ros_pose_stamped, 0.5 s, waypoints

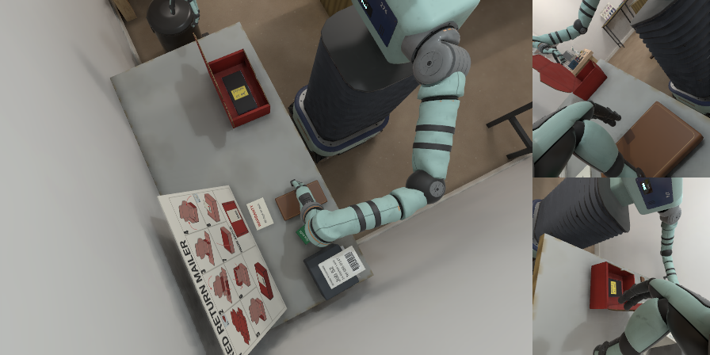R 602 -268 965, 33 23 -92, -59 81 -1, 63, tips 13 2 104, 18 77 105, 3 77 105. L 510 370 838, 0 -1 -100, 3 100 -1, 81, tips 13 11 103, 18 -90 104, 3 -90 105. Base. Camera 660 413 1772, -8 -16 -98, -90 44 0
right_pose: {position: {x: 0.6016, y: -0.2677, z: 0.9646}, orientation: {x: -0.306, y: 0.930, z: 0.058, w: 0.196}}
right_gripper: {position: 0.0625}
right_thumb: {thumb_x: 0.0129, thumb_y: 0.0016, thumb_z: 0.1044}
right_index: {index_x: 0.0181, index_y: 0.0767, index_z: 0.1053}
right_middle: {middle_x: 0.0032, middle_y: 0.0767, middle_z: 0.1055}
left_pose: {position: {x: 0.5104, y: 0.3696, z: 0.8384}, orientation: {x: -0.014, y: -1.000, z: 0.005, w: 0.001}}
left_gripper: {position: 0.0806}
left_thumb: {thumb_x: 0.0127, thumb_y: 0.0111, thumb_z: 0.1030}
left_index: {index_x: 0.0177, index_y: -0.0896, index_z: 0.1041}
left_middle: {middle_x: 0.0033, middle_y: -0.0904, middle_z: 0.1047}
base: {forward: 0.0000, left: 0.0000, turn_left: 0.000}

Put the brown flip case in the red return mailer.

right_pose: {position: {x: 0.6020, y: -0.2674, z: 0.9644}, orientation: {x: -0.306, y: 0.930, z: 0.058, w: 0.196}}
right_gripper: {position: 0.0622}
right_thumb: {thumb_x: 0.0128, thumb_y: 0.0017, thumb_z: 0.1045}
right_index: {index_x: 0.0181, index_y: 0.0769, index_z: 0.1053}
right_middle: {middle_x: 0.0032, middle_y: 0.0762, middle_z: 0.1051}
left_pose: {position: {x: 0.5120, y: 0.3697, z: 0.8114}, orientation: {x: -0.008, y: -1.000, z: 0.002, w: 0.001}}
left_thumb: {thumb_x: 0.0127, thumb_y: 0.0130, thumb_z: 0.1024}
left_index: {index_x: 0.0177, index_y: -0.0913, index_z: 0.1035}
left_middle: {middle_x: 0.0033, middle_y: -0.0920, middle_z: 0.1041}
